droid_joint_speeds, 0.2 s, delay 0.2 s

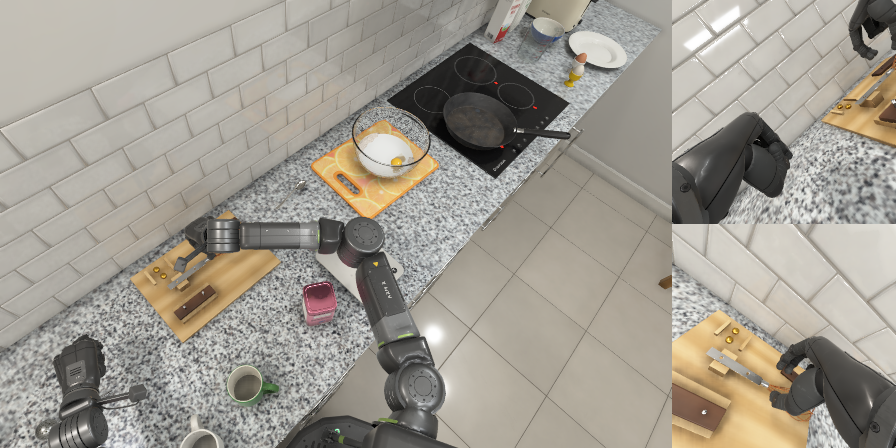R joints 96 58 -85 84 61 -74 54, 598 -417 100, 1 0 -100, 90 -44 1, 34, tips 15 21 124, 24 69 125, 6 71 125, -10 40 66, -22 39 60. L joints 84 5 -76 51 80 -28 -5, 700 -115 100, 34 -37 -86, -59 63 -50, 0, tips 21 -44 80, 17 -47 124, 6 -44 75, -10 -40 66, -22 -38 60. Torso joints 275. Base. Camera 211 -42 1046, 8 -52 -85, -95 -30 10

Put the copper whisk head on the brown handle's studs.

[0.00, 0.00, 0.00, -0.01, 0.00, 0.00, -0.01, 0.76, 0.000, 0.029, -0.005, -0.005, -0.013, -0.005, 0.000, -0.011, -0.005, 0.000, 0.001, -0.005, 0.000, 0.000, 0.000, 0.00, -0.01, 0.00, -0.01, 0.01, 0.00, -0.01, 1.00, 0.000, 0.000, 0.000, 0.000, 0.000, 0.000, 0.000, 0.000, 0.000, 0.000, 0.000, 0.000, 0.000, 0.000, 0.000, 0.000, 0.000, 0.000, 0.00]
